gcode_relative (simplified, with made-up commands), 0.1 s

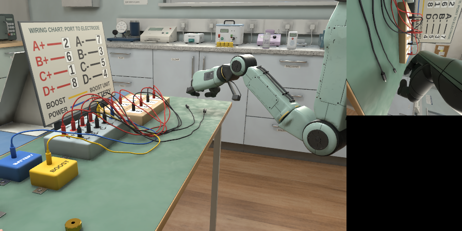R 514 -291 789, 23 -76 -61, 97 25 6, 7, tips 23 38 129, 24 75 130, 8 52 89, -13 49 79. Base. Camera 235 881 1084, 31 -90 -30, -94 -33 1

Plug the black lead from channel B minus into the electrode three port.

G91 G1 X-2.2 Y-0.4 Z-11.9 A0.0 B0.0 C0.0 S6.8
